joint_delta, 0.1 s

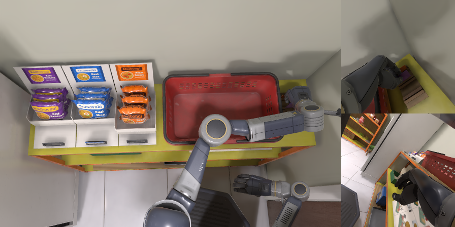R joints 39 -17 -19 106 60 -112 -100, 248 -56 727, -3 50 -86, -6 86 50, 18, tips 15 30 124, 21 63 125, 4 63 126, -13 64 121, -28 66 109. L joints -20 94 -91 47 59 -76 82, 591 -182 933, 2 -14 -99, -99 -15 0, 0, tips 15 -39 124, 21 -53 126, 4 -50 125, -12 -48 121, -28 -49 109. Torso joints 491. Base. Camera 149 215 2061, 26 5 -96, 21 -98 0

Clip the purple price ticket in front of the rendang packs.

R500501500499500500500499t500501500l500500500 L498512511495504487488500t500491497i500505498m500502499r500501499l500499500 B500500500
